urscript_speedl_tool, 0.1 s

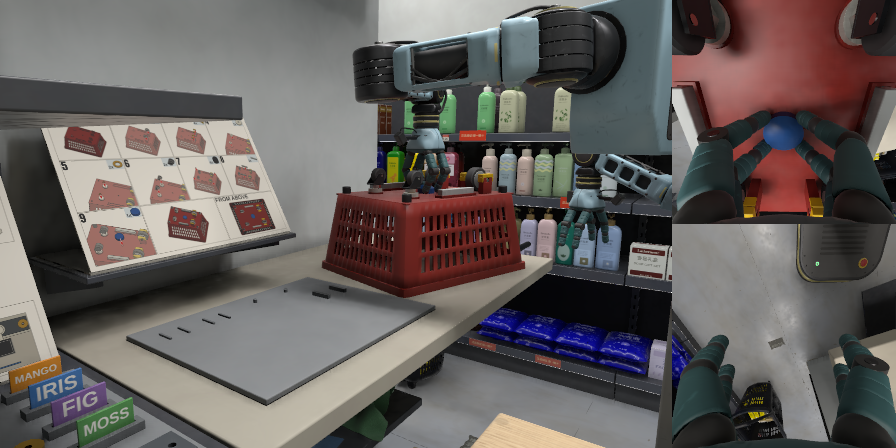R 641 257 1257, 0 100 0, -85 0 -52, 112, tips 19 -66 131, 19 66 131, -19 66 131, -19 -66 131. L 207 108 1156, 1 100 0, -57 1 82, 25, tips 19 20 131, 19 -21 131, -19 -21 131, -19 20 131. Base. Camera 303, 0 17 99, 100 0 0

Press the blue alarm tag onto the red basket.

speedl(in_tool([0.000, 0.000, 0.000, 0.00, 0.00, 0.00]), a=5) # right
rq_move(0) # right
set_thumb([0.000, 0.000, 0.000]) # right
set_index([0.000, 0.000, 0.000]) # right
set_middle([0.000, 0.000, 0.000]) # right
set_ring([0.000, 0.000, 0.000]) # right
speedl(in_tool([0.000, 0.000, 0.000, 0.00, 0.00, 0.00]), a=5) # left
rq_move(185) # left
set_thumb([0.001, 0.024, 0.003]) # left
set_index([0.000, -0.025, 0.002]) # left
set_middle([0.000, -0.026, 0.002]) # left
set_ring([0.000, 0.024, 0.002]) # left
set_base([0.000, 0.000, 0.00])
